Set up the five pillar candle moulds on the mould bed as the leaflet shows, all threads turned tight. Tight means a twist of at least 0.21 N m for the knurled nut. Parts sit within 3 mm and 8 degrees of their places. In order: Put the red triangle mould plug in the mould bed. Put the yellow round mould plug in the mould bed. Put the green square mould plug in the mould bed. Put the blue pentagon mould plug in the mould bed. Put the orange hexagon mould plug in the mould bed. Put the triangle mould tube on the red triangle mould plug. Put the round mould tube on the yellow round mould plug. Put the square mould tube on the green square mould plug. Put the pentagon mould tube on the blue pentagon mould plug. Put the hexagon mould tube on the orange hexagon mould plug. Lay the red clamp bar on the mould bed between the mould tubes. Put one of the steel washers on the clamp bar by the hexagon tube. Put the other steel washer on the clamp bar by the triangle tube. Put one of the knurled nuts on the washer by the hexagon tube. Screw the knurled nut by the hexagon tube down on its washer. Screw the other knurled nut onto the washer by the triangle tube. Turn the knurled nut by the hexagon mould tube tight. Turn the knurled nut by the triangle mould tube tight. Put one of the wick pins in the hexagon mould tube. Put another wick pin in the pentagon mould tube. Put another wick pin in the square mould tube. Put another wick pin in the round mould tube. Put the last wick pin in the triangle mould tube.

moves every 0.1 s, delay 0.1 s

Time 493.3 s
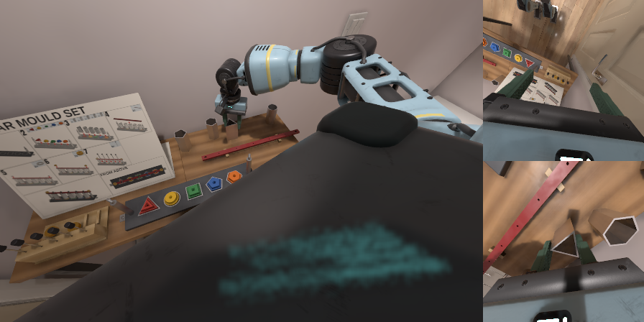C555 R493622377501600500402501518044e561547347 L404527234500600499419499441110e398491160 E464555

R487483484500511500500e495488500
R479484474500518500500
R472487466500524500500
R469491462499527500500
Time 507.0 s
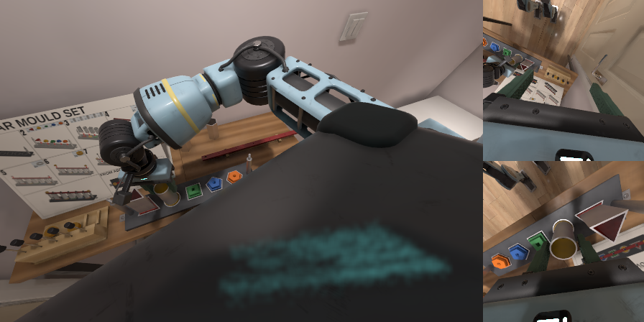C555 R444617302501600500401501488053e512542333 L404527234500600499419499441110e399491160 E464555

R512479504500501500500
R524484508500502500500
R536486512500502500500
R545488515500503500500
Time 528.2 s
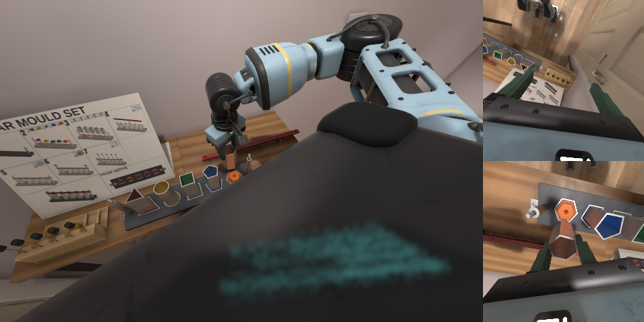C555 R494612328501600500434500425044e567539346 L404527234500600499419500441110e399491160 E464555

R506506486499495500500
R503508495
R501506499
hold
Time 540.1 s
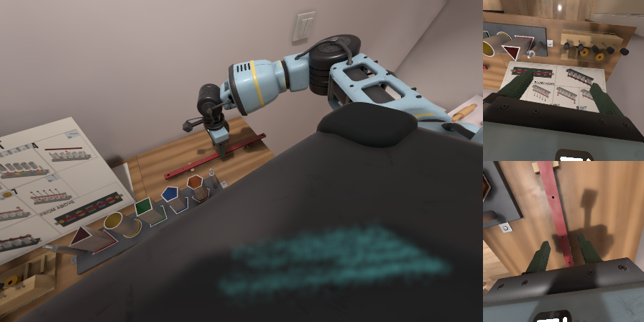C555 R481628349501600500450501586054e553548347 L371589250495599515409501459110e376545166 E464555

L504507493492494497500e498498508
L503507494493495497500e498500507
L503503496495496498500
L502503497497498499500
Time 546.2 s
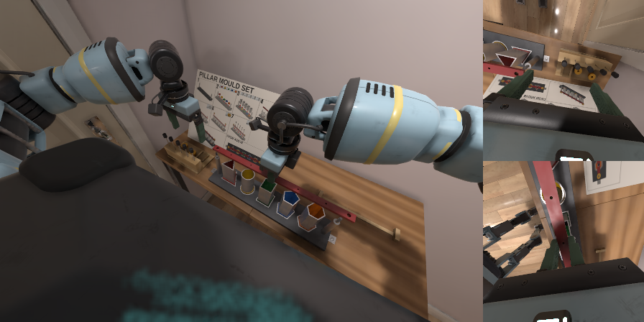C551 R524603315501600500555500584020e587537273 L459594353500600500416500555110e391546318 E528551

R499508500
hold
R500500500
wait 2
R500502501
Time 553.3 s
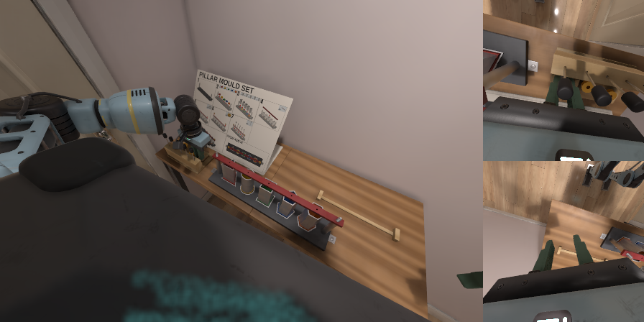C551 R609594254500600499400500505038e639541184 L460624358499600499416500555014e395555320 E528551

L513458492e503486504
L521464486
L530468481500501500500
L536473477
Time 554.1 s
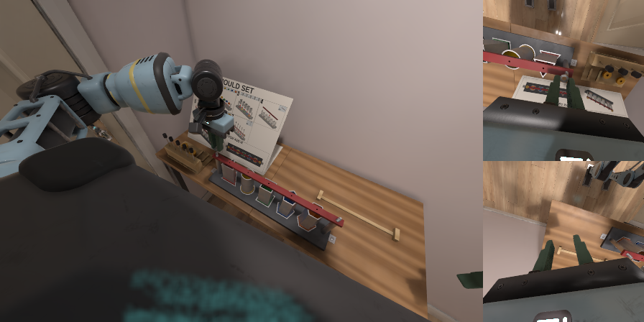C551 R609594254500600499400500505038e639541184 L487599340499600499417500556014e412549331 E528551

L544493472e541498514
L545495471e544499512
L545498471500501499500e547500510
L545499471e548500507
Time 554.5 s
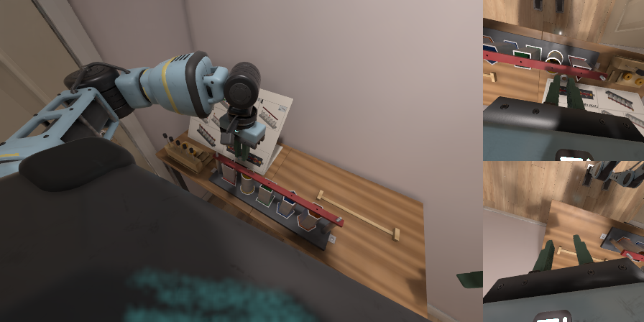C551 R609594254500600499400500505038e639541184 L507597327499600499418500558014e431549337 E528551

L544500472500501500500e549500504
L544500472500502500500e550500500
L545502471e550502497
L545503471500501499500e550502493
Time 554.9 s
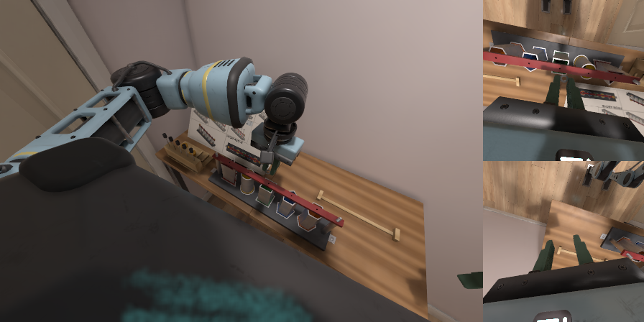C551 R609594254500600499400500505038e639541184 L527597315499600498420500559014e454549337 E528551

L545505471e549502490
L545505471500501499500e548502486
L544507472e547503483
L544507472500501499500e546502480
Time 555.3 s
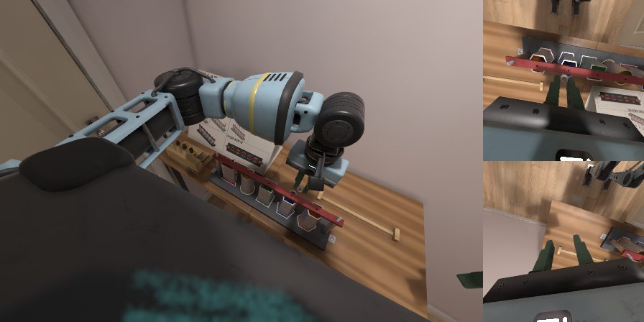C551 R609594255500600499400500505038e639541184 L547600302499600498420500560014e476550331 E528551

L544509472500502500500
L539508475
L531508480500501499500
L521508487
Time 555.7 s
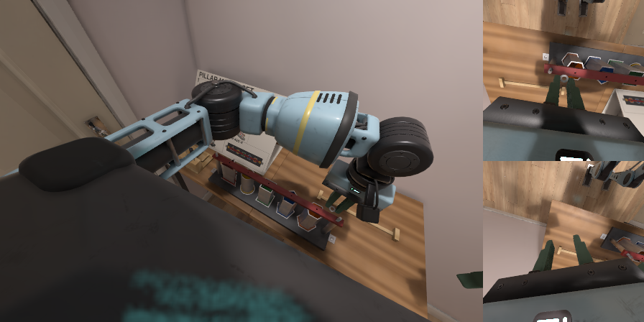C551 R609594254500600499400500505038e638541184 L564603291499600498421500562014e493551321 E528551

L510508493
L503506498
L501503500
hold
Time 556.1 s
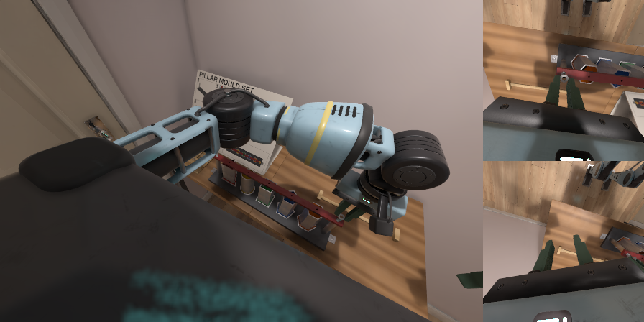C551 R609594254500600499400500505038e639541184 L567606289499600498422501562014e496553319 E528551

hold
L500502499
L500504499
L500505499
L500505499
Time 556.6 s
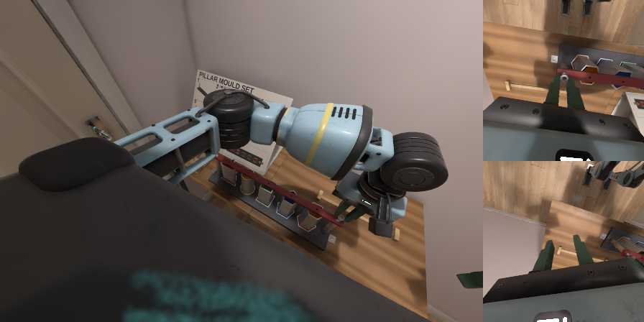C551 R609594254500600499400500505038e639541184 L567607289499600498422501562014e496554319 E528551

L500505500
L500506500
L500507500
L500507500
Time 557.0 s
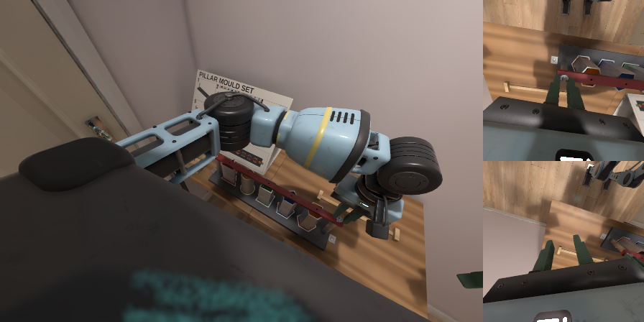C551 R609594254500600499400500505038e639541184 L567610289499600498422501562014e496555319 E528551

L500505500
hold
hold
L500500500499500500512
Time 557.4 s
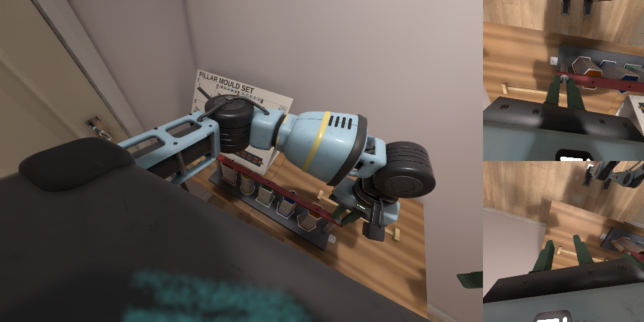C551 R609594254500600499400500505038e639541184 L567611289499600498422501562014e496556319 E528551

hold
L500500500500500500500
hold
L500498500
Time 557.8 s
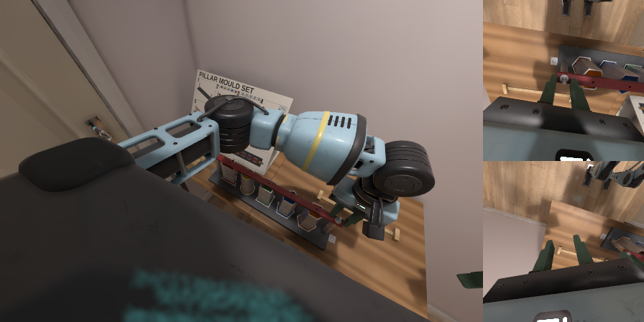C551 R609594254500600499400500505038e639541184 L567611289499600497422501562026e496556319 E528551

L499489501
L497481502e498487504
L489480508
L479483514
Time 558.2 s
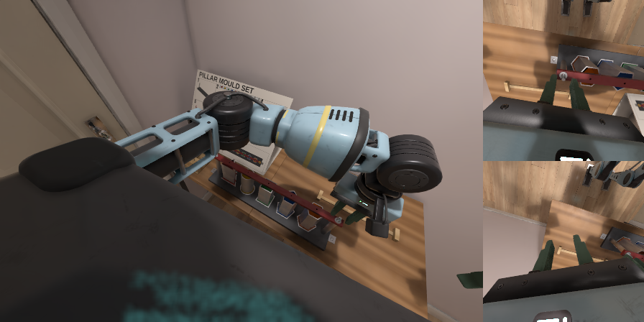C551 R608594254500600499400500505038e638541184 L566606289500600498422501562026e494552321 E528551

L467486522500499500500
L458489527
L455492529
L455494529500499500500e452496520
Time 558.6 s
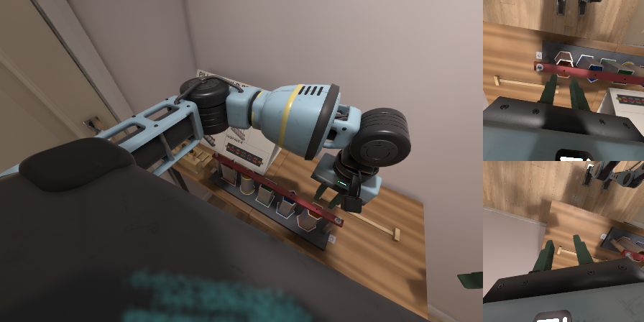C551 R609594254500600499400500505038e639541184 L551600299500600498421501561026e477550331 E528551

L454497530e450496517
L455498530500499501500e450498513
L455499530e451500509
L455499530500499501500e450499506
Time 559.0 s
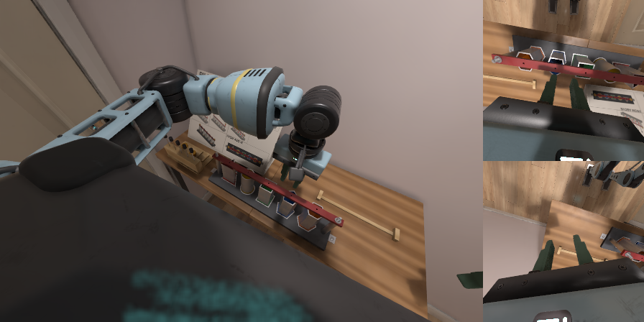C551 R609594254500600499400500505038e639541184 L530598313500600498420501560026e454549337 E528551

L455501529e449500503
L455502529500499500500e450500499
L455502530
L455503530500499501500
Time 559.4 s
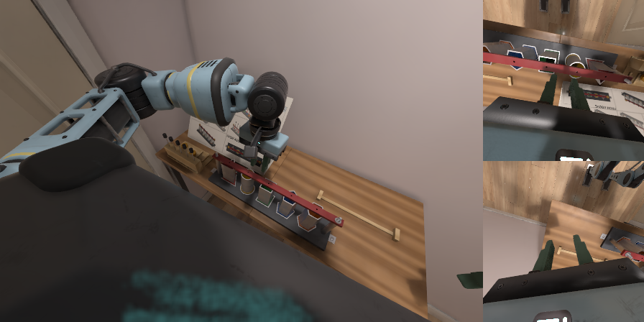C551 R609594254500600499400500505038e639541184 L510599326500600498419501559026e431549336 E528551

L455505530500499501500
L456505529
L456505529500499500500
L455507530
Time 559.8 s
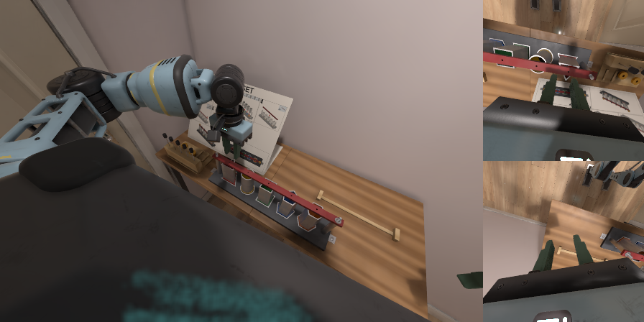C551 R609594254500600499400500505038e639541184 L490601339500600498419501558026e411550331 E528551

L455508530500499501500e467497484
L456509529e470496484
L456510529500499500500
L456512529500498500500
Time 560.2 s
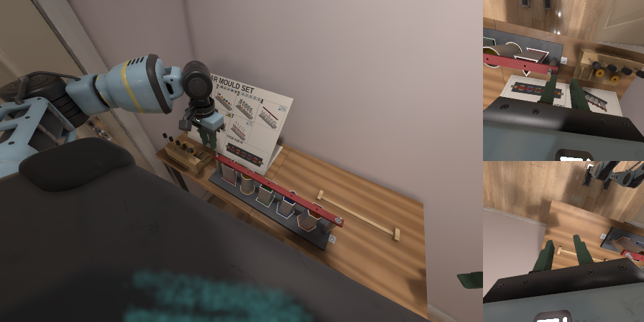C551 R608594254500600499400500505038e639541184 L470605352499600498418501557026e397550323 E528551

L456514529
L457516528
L458519528501499500500
L461523526
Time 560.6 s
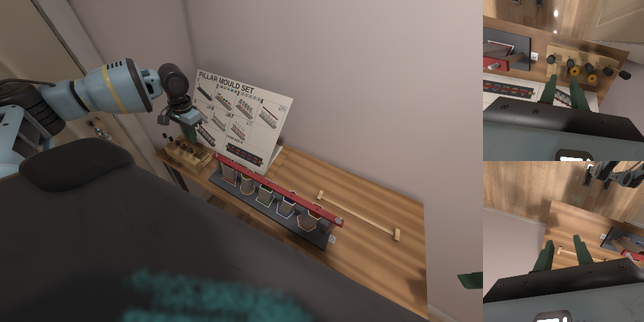C551 R608594254500600499400500505038e639541184 L450611364499600498417501556026e390551317 E528551

L466527522
L472530518
L483530512500499501500
L493526505e504503503
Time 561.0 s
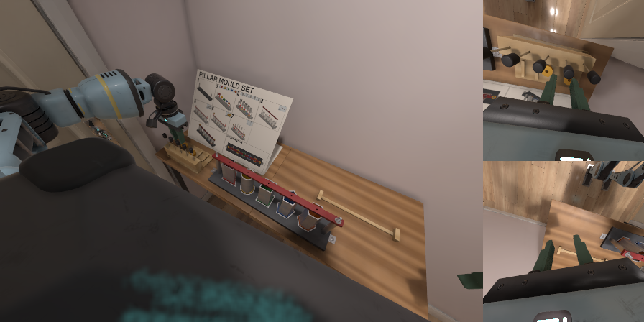C551 R608594254500600499400500505038e639541184 L436624373499600498416501555026e389554316 E528551

L498515501
L499504501501500500500
L500500500
hold
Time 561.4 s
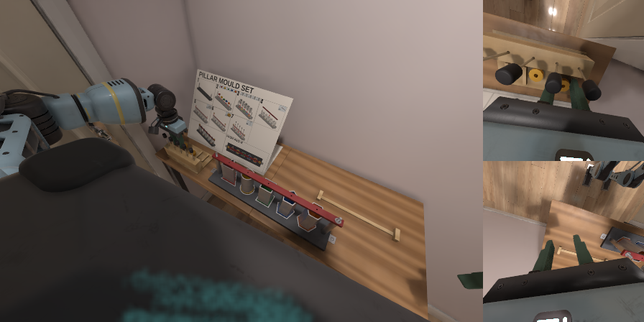C551 R608594254500600499400500505038e638541184 L435629374499600498416500555026e390554317 E528551

L500500500
L499504500
L499509500
L499511499
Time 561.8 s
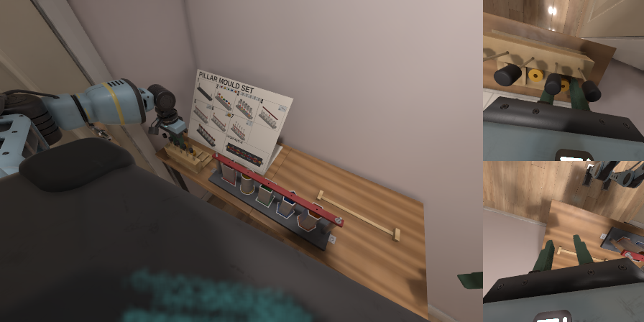C551 R608594254500600499400500505038e638541184 L435630374499600498416500555026e390555317 E528551

L499511499
L499512499
L500512499
L500510500
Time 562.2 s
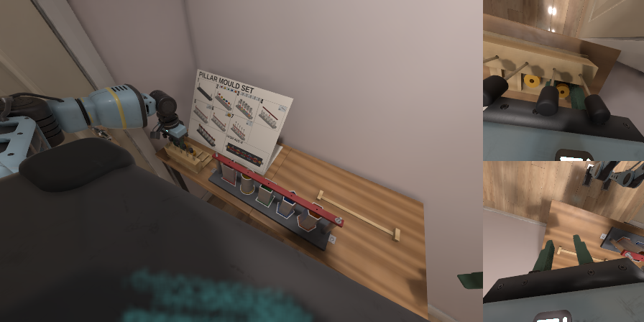C551 R608594254500600499400500505038e638541184 L434635374499600498416500555026e390556317 E528551

L500507500
L500504500
hold
hold
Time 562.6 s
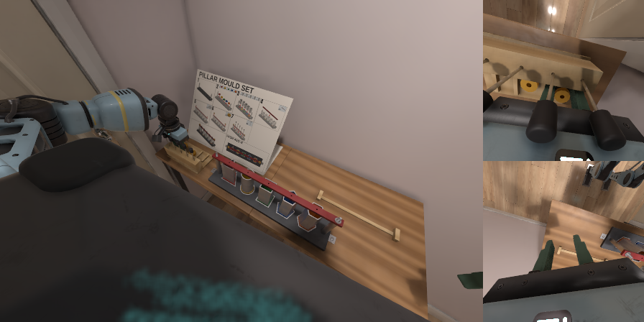C551 R608594254500600499400500505038e638541184 L434638374499600498416500555026e391557317 E528551

L500501500500500500483
hold
hold
hold
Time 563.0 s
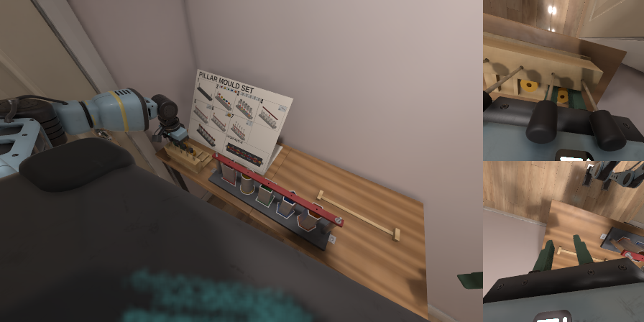C551 R608594254500600499400500505038e638541184 L434638374499600498416500555014e391557317 E528551

hold
L500491500
L500478499
L501469499
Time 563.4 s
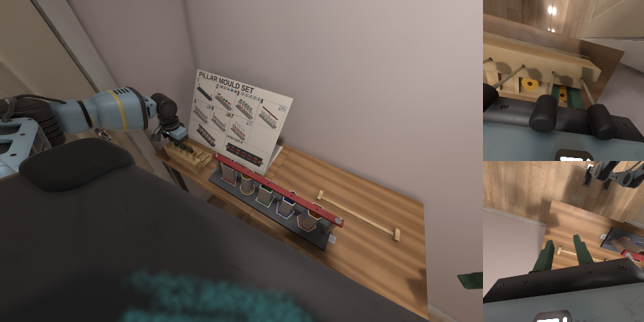C551 R608594254500600499400500505038e639541184 L434633374499600499416500555014e390555316 E528551

L502468499
L509472494
L519478488
L529479482
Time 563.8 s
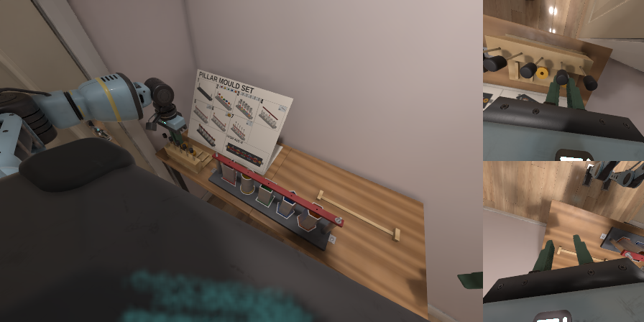C551 R608594254500600499400500505038e639541184 L439621371499600499416500555014e388552316 E528551

L537477478
L540478476e510494509
L541479474
L541480474
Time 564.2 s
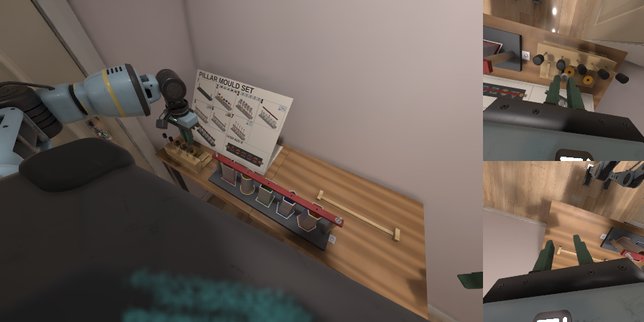C551 R609594254500600499400500505038e639541184 L456611361499600499416500555014e392551319 E528551

L542482474
L542484474
L540487475
L532493479
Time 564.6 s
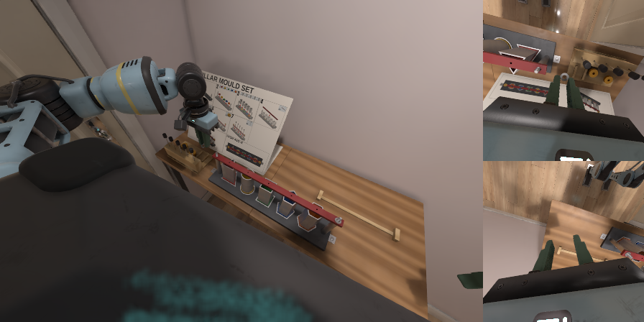C551 R608594254500600499400500505038e638541184 L474604349499600499416500555014e402551326 E528551

L524499485e516498509
L514504492
L505508497
L501508499
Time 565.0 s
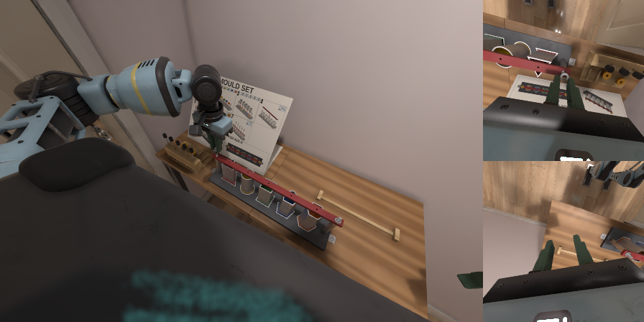C551 R609594254500600499400500505038e638541184 L481605345499600498416500555014e407551329 E528551

hold
hold
L501501501499500500500
L502503503498500501500
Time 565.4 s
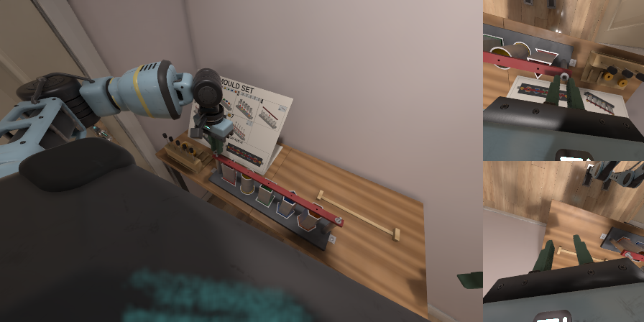C551 R609594254500600499400500505038e639541184 L481606345499600498416500555014e407551329 E528551

L501504503
L500505501
L500505500
L500506500
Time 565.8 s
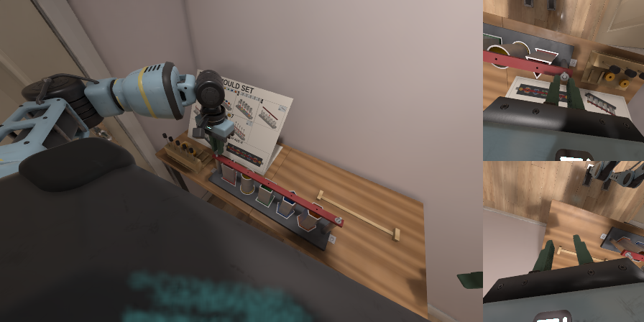C551 R609594254500600499400500505038e639541184 L482608346498600497416500555014e408552329 E528551

L500508500
L500509500
hold
L500502500
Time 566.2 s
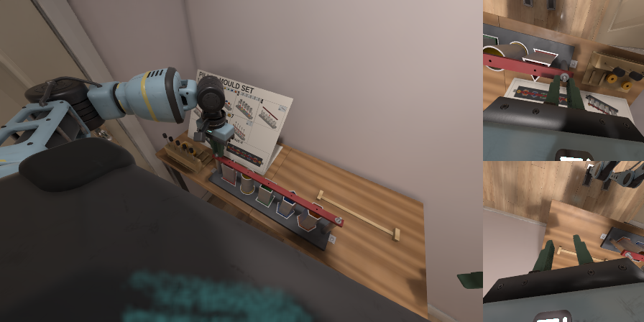C551 R609594254500600499400500505038e639541184 L482611346498600497416500555014e408553329 E528551

hold
L500500500
L500500500500500500525
hold
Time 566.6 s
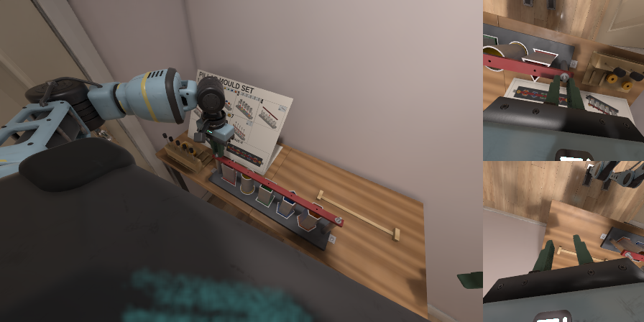C551 R609594254500600499400500505038e639541184 L482611346498600497416500555016e408553329 E528551

hold
hold
L500499500
L499490501
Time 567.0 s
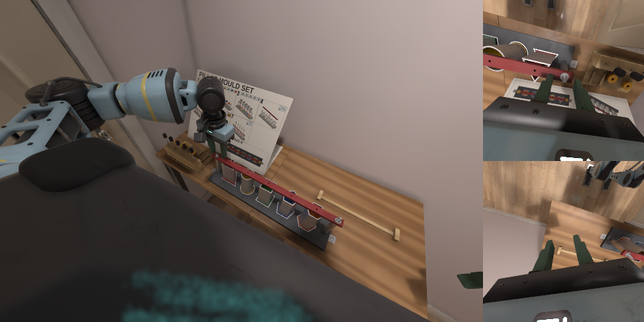C551 R609594254500600499400500505038e639541184 L482611346498600497416500555039e408553329 E528551

L497481502
L492481506500499500500
L486486510
L478495516500499500500
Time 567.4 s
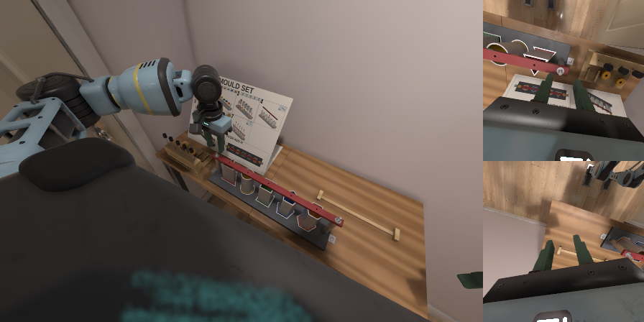C551 R609594254500600499400500505038e638541184 L478604348498600497416500554039e405551328 E528551

L471505520501498500500
L466515523501497499500
L464521525501497499500
L465526525501497500500e484502489
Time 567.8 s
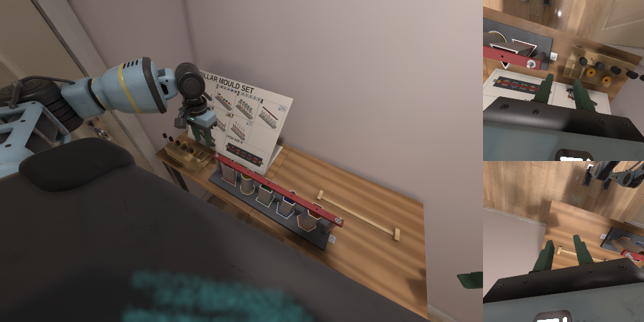C551 R609594254500600499400500505038e639541184 L464609358499600498414501551039e397552323 E528551

L468530523501498500500e488502491
L471532521501498500500
L475533518501498500500
L483530512
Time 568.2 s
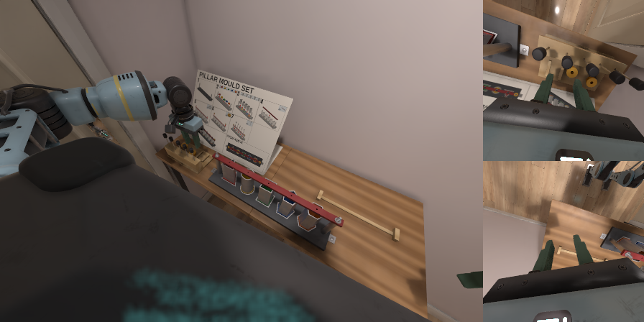C551 R609594254500600499400500505038e639541184 L451623368500600499412500548039e393554320 E528551

L492524506501499500500
L498513502
L500504500
hold
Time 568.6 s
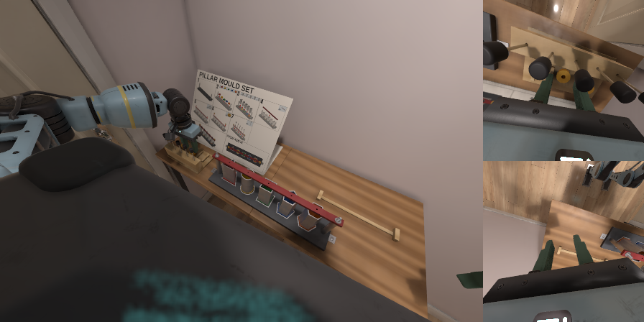C551 R609594254500600499400500505038e639541184 L449630369500600499412500547039e393556320 E528551

hold
L500507501
L500514501500500499500
L500514500
L500509500
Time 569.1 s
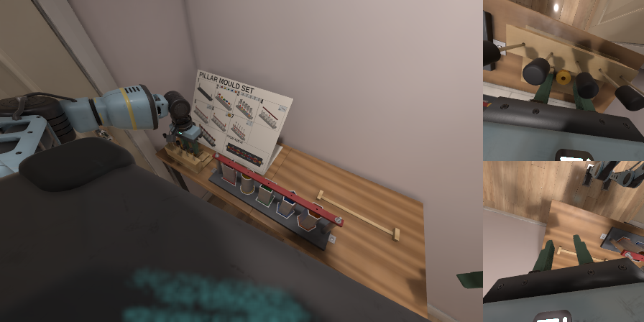C551 R609594254500600499400500505038e639541184 L449634369500600499412501547039e394558320 E528551

L500504500
hold
hold
L500501500500500500480
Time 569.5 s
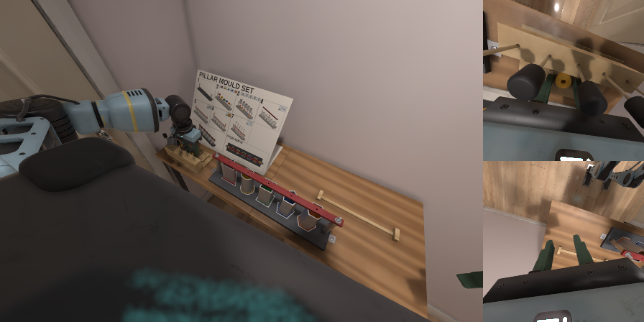C551 R609594254500600499400500505038e639541184 L449636369500600499412501547039e394558320 E528551

hold
L500500500
hold
L501493500
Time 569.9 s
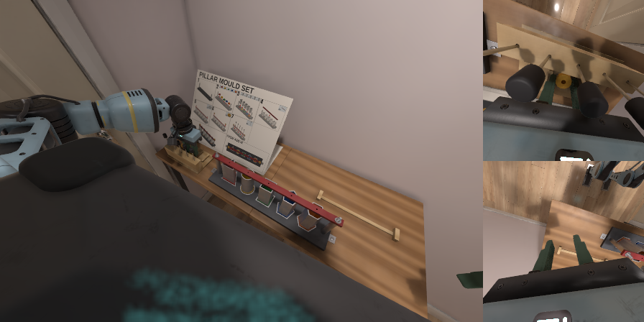C551 R609594254500600499400500505038e639541184 L449636369500600499412501547029e394558320 E528551

L501480500
L505467497
L510458492
L517457487
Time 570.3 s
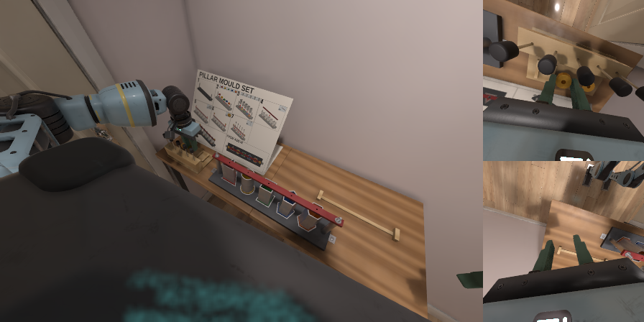C551 R609594254500600499400500505038e639541184 L451623368501600500412501547029e393555319 E528551

L525460483e505488505
L531466479e509489508
L535471476
L538477474
